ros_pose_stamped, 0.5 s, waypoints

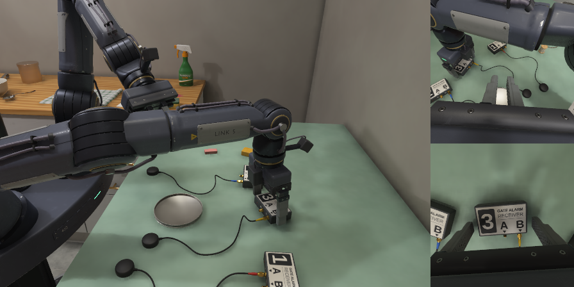R 656 42 26, 8 5 -100, 53 -85 0, 104. L 438 3 205, 65 -46 -60, -60 -80 -3, 15. Camera 640 -515 467, -18 87 -46, 98 21 1
right_pose: {position: {x: 0.6561, y: 0.0418, z: 0.0256}, orientation: {x: -0.960, y: -0.275, z: -0.046, w: 0.013}}
right_gripper: {position: 0.1044}
left_pose: {position: {x: 0.4375, y: 0.0033, z: 0.2048}, orientation: {x: 0.847, y: -0.287, z: 0.429, w: 0.128}}
left_gripper: {position: 0.0154}

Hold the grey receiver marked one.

right_pose: {position: {x: 0.6582, y: -0.0128, z: 0.0847}, orientation: {x: -0.976, y: -0.216, z: -0.032, w: 0.008}}
left_pose: {position: {x: 0.4515, y: -0.0727, z: 0.1973}, orientation: {x: 0.785, y: -0.403, z: 0.434, w: 0.178}}
